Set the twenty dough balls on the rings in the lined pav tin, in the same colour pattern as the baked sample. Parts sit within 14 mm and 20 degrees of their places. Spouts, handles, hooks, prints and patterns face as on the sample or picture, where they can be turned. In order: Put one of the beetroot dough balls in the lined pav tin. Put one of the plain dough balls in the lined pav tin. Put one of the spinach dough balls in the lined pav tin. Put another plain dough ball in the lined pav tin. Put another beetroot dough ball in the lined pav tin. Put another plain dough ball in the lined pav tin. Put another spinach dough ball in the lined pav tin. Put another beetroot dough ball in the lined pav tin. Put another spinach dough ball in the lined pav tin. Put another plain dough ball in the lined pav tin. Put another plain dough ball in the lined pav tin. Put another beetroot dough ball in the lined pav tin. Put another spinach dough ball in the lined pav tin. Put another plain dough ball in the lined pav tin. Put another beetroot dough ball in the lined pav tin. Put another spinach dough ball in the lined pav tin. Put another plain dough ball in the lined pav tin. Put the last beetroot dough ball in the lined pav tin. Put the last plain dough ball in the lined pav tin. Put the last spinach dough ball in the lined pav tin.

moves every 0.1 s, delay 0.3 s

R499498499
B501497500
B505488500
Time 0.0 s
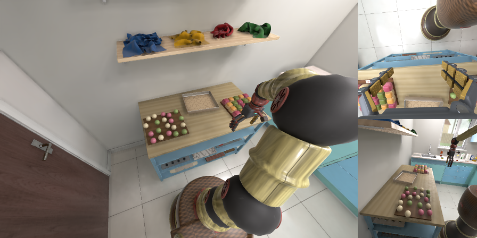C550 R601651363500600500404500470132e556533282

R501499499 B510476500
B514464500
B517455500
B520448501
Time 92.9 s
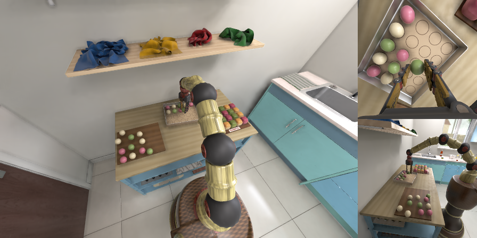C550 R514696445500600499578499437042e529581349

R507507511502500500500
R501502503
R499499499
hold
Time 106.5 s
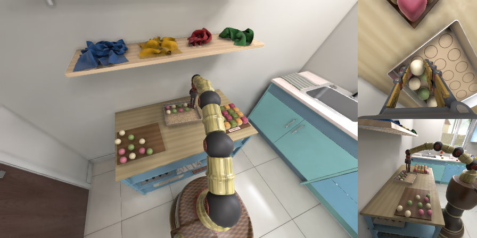C550 R536701461500600500459500409042e540599361

R500506499
R501514499
R501519498
R500517499
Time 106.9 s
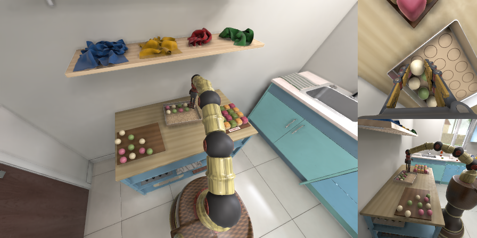C550 R536701462500600500459500409042e540599361

R500512498
R500505498500500500508
R500500498
hold
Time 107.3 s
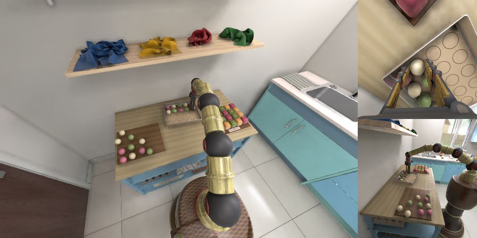C551 R536710462500600500459500409042e540604362

hold
hold
hold
hold
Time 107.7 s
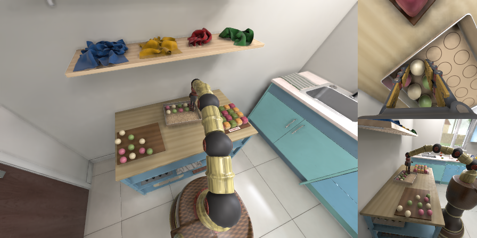C550 R537711462500600499459499409048e540605363

hold
R499489498
R499480497
R495470495
R489467490500500500505
R476472479
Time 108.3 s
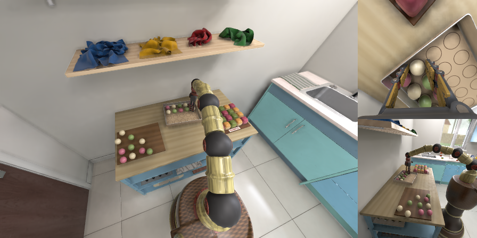C551 R537710462500600499459499409051e540605362

R464482468
R458491462
R458495462
R458497463
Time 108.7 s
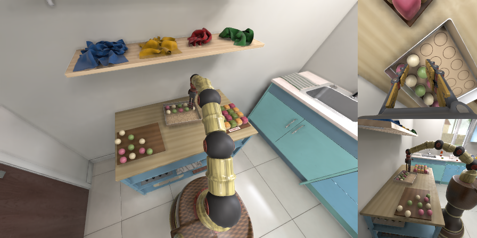C551 R531698457499600500459500409051e537593357

R458497463
R458498463
R459499463
R459498463
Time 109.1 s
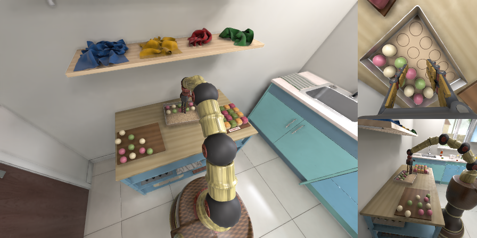C550 R513695442500600500459500409056e529579348

R459498463
R459498463500500500500
R459498463
R459498463
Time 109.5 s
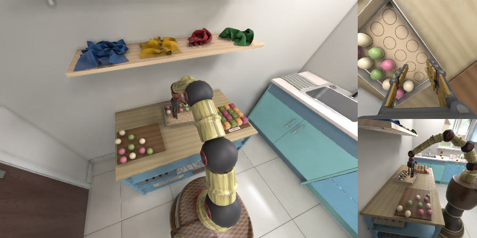C550 R495695426500600500459500409056e520571339

R459498463499501501500
R460498464
R460498464
R460499463
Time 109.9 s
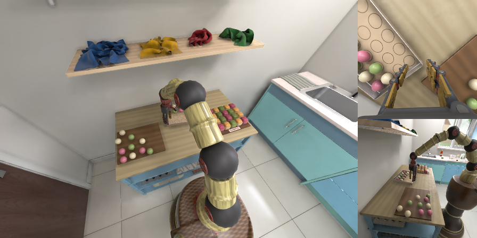C550 R476695410501600501459501409056e512566331

R459498463
R459498463
R460498463
R460500464
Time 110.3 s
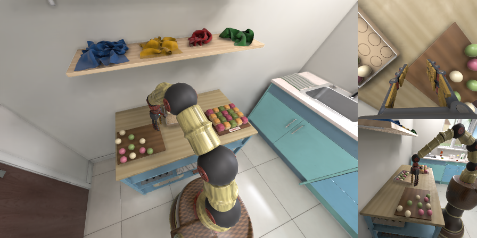C550 R458695394500600500458501409056e503563323

R461501465
R468503470
R477504478
R488503488
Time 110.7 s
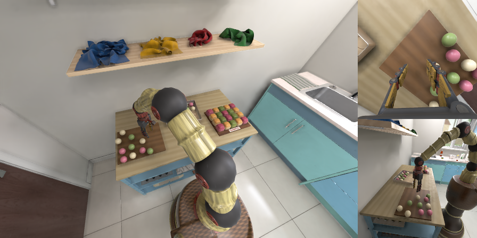C550 R440696378500600500458501409056e495562315

R496502495
hold
hold
R501498500500500500500
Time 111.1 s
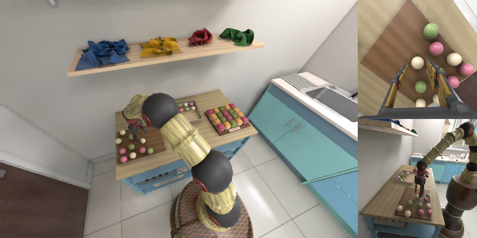C550 R429698369500600500458500409056e490564312

R501498499
R501499499
R502506500
R503514500
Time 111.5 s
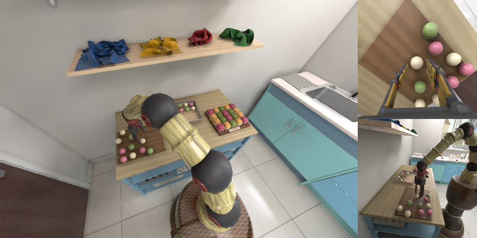C550 R429698368500600500458500409056e489564312

R502518500
R502518500
R502513499
R501506499
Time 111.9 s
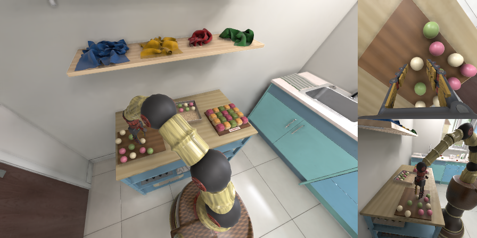C550 R429702369500600500458500409056e488566313

hold
hold
R502498499500500500489
hold
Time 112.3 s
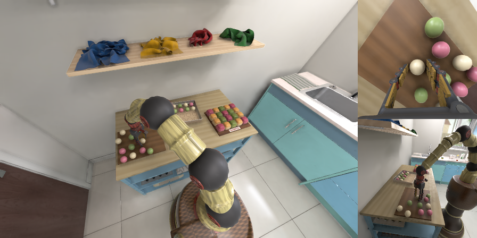C550 R429708369500600500458500409056e486569314

hold
hold
hold
hold
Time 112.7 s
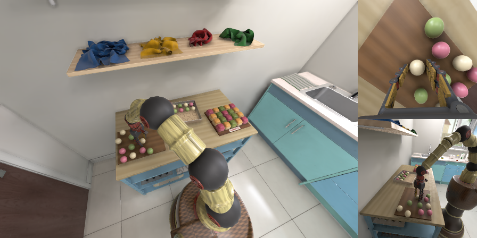C550 R429708369500600500458500409053e486569314

R501498499500500500497
hold
hold
hold
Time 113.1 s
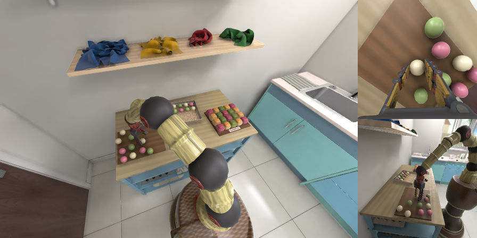C550 R429708369500600500458500409045e486569314

hold
hold
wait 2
R503498500
R503498501
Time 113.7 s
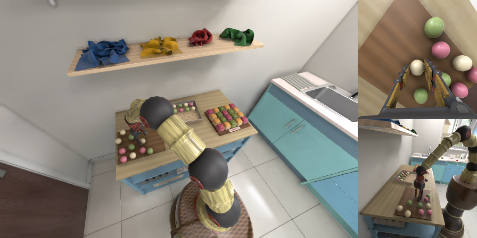C550 R429708369500600500458500409042e486569314

hold
hold
hold
R501490499
R502481499
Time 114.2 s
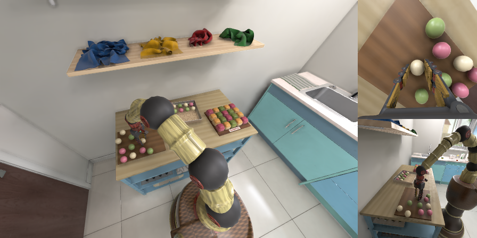C550 R429708369500600500458500409042e486569315

R506472502
R513470507
R526477517
R538487526
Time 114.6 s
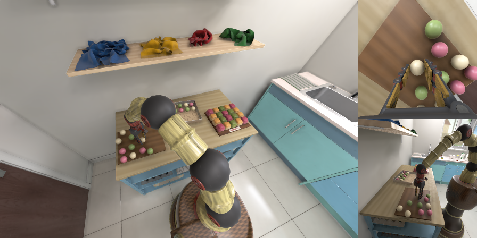C550 R430704369500600500458500409042e488567313

R544494530
R544496530
R544498529
R544498529
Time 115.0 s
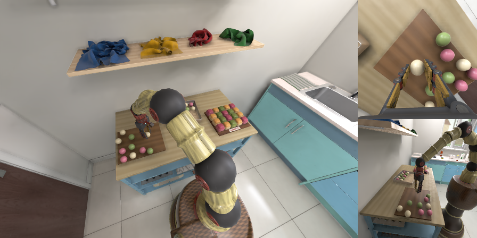C550 R442696378500600500458500409042e495562315

R544498529
R544498530
R544498530
R544498529501499500500
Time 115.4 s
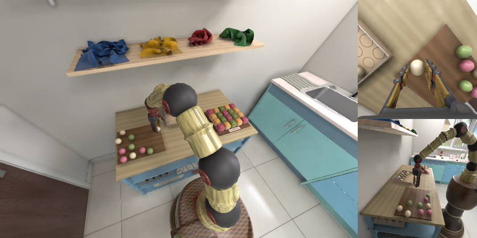C550 R461695391500600499458499409042e504561320

R544498529
R544498530
R544498530
R544498530
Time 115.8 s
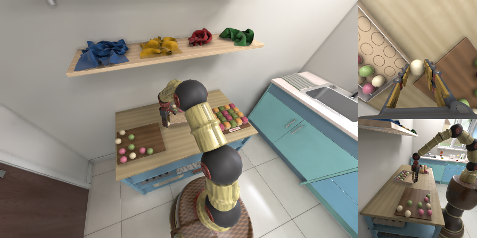C550 R480695404499600499459499409042e513563327

R544499529
R544499529
R544498529
R544498529
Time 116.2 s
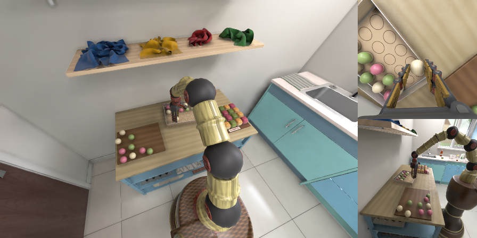C550 R498695418500600499459499409042e521566334

R543499529
R543499529
R543501529
R542504528
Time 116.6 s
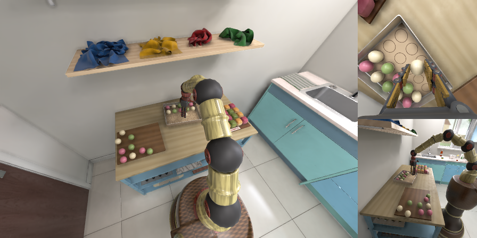C550 R517696431500600499459499409042e530571341

R534507522
R524508516
R512507507
R503503501
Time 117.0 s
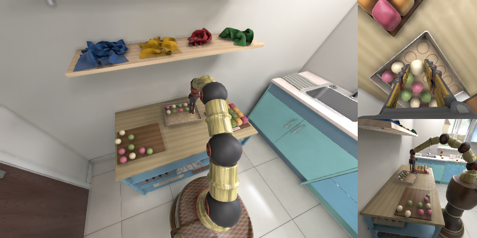C550 R535697444500600499459499409042e539579349

hold
hold
R499499499500499500500
hold
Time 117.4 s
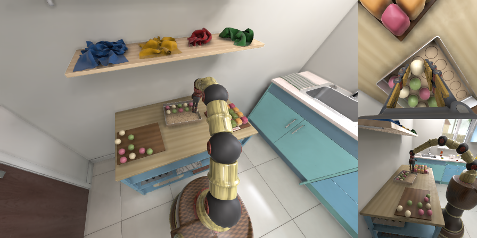C550 R540700447500600500459500409042e542584352

hold
hold
hold
R499497497
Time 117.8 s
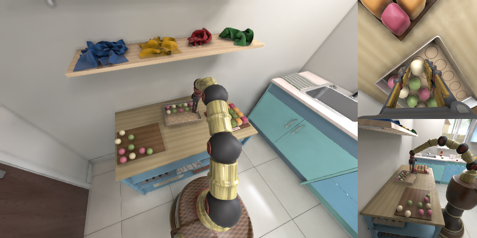C550 R540701447500600500460500408042e542585352

R498497497
hold
hold
hold
R499507499
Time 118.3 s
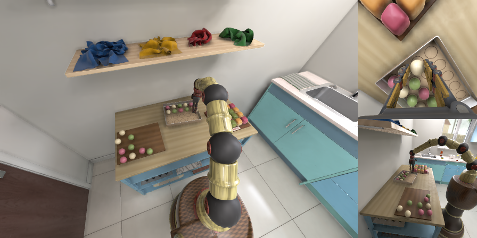C550 R540700447500600500460500408042e542584352

R498515498
R498520497
R499517499
R500512498
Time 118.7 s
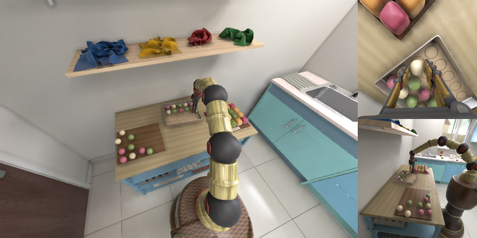C550 R539703447500600500460500408042e542585353

R500506498500500500509
R500501498
hold
hold
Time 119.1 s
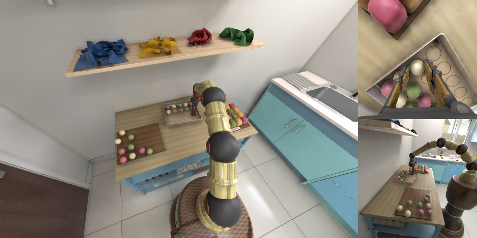C550 R539710446500600499460499408042e542589354

hold
hold
hold
hold
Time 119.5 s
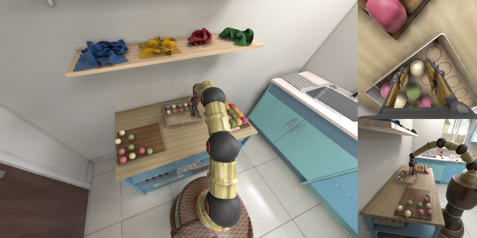C550 R539711446500600499460499408051e542590355

R499489499
R499479498
R496470495501501500500
R490468489500502500505
R476472479500503500500
R464482468500504500500
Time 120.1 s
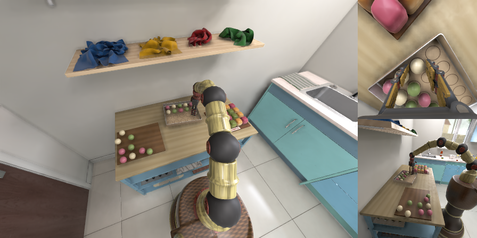C550 R539707446500600500460500408051e542587353

R459490462500505500500
R459494461499505500500
R459497461499505500500
R459499461499505500500
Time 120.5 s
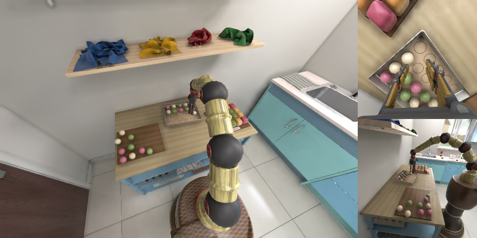C550 R529696438500600500456500410051e537576346

R459499461499504500500
R459498461499504500500
R459498461499505501500
R459498462500505501500
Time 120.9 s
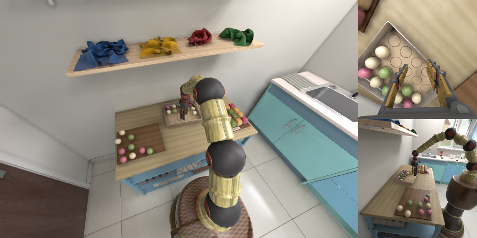C550 R512695421500600500449501414056e528566336

R460498461500505501500
R460498461499505501500
R460498462499504500500
R460499463499504500500
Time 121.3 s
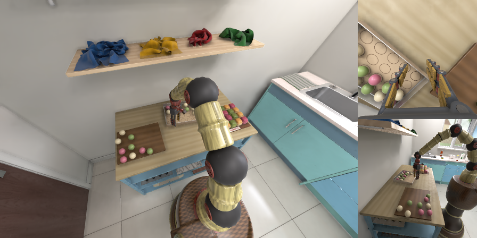C550 R494695405500600501443501418056e520561327

R460499462499505501500
R460498462500505501500
R460498461500505501500
R460498462499505501500
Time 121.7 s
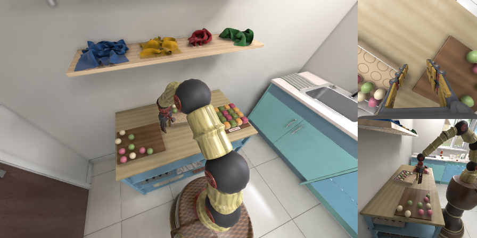C550 R475695388501600500437501422056e512557318

R461499462499504501500
R460499462499504501500
R460499462499505501500
R461500463499505501500
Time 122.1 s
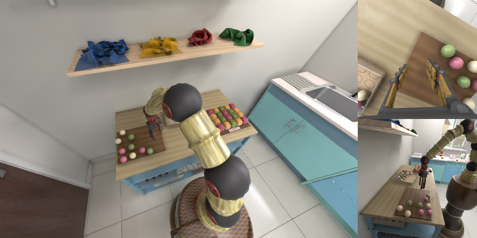C550 R457695372501600501431501427056e504555310

R468503469499504501500
R477505477500503500500
R488504487
R496502495499500501500
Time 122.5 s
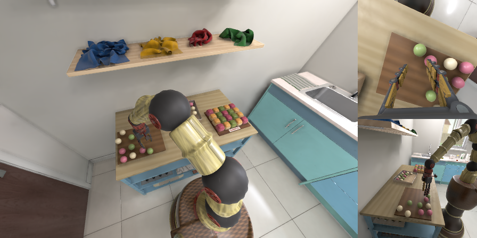C550 R440696355500600500426500432056e496555303

hold
hold
hold
hold
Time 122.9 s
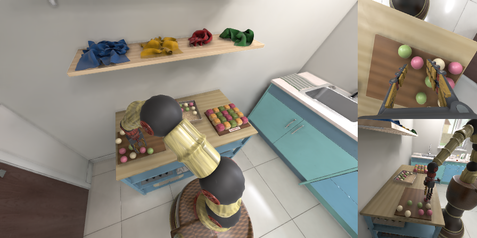C550 R433698349501600500425501434056e493557301

hold
hold
R503499500
hold
hold
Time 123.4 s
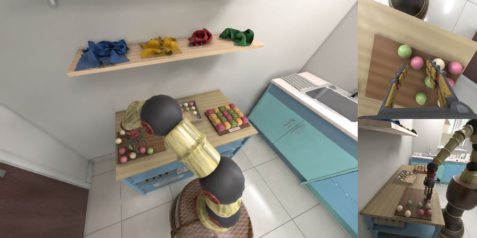C550 R433698349500600500425500434056e492557301

R501498500
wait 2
R501505499
R501513498
R500518498
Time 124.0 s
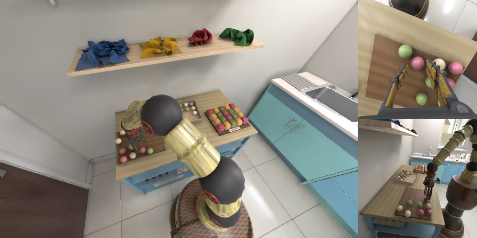C550 R433698349500600500425500434056e492557301

R500519499
R501514499
R502507499
R502501499
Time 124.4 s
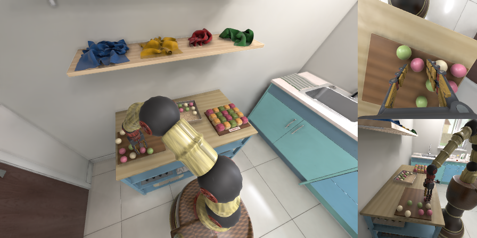C550 R433704349500600499425500434056e490560303

hold
hold
R501499499500500500489
hold
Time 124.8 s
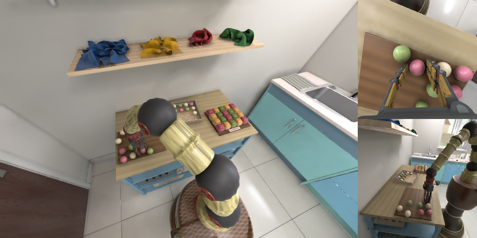C550 R433708349500600500425500434056e489562304

hold
Re496499503
hold
R501498500
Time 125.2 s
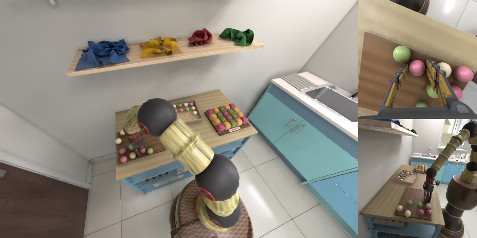C550 R433709349500600499425500434056e488562304

R501498500500500500497
hold
hold
hold
